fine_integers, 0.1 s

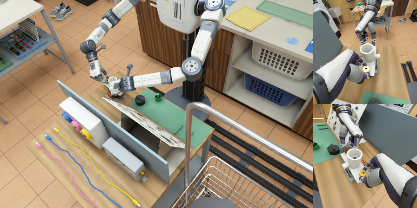R 564 -174 81, -24 34 -91, 82 57 0, 10, tips 15 29 124, 15 63 125, 6 44 68, -10 40 60, -21 40 55. L 562 -51 82, -37 -20 -91, -47 88 0, 9, tips 14 -30 124, 15 -64 125, 7 -45 63, -10 -43 56, -22 -42 50. Base. Camera 1074 786 1146, -41 -45 -79, -65 75 -8
56378,-17377,8080,-12684,-24403,-2774,956,1512,2876,12395,1550,6277,12513,630,4387,6785,-962,4010,6034,-2073,4042,5465,56167,-5106,8163,6558,-26333,1460,944,1394,-2994,12356,1512,-6389,12495,687,-4487,6288,-1005,-4309,5588,-2201,-4191,5046,0,0,0

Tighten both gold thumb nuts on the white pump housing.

56244,-17314,8078,-17668,-21514,-3989,0,1628,4159,12072,1700,5113,12178,629,4385,6523,-964,4058,5762,-2080,4029,5290,56116,-5076,8147,6546,-26326,1454,0,1566,-4178,12043,1717,-5058,12092,687,-4490,6282,-1016,-4331,5577,-2165,-4193,5037,-3,1,0
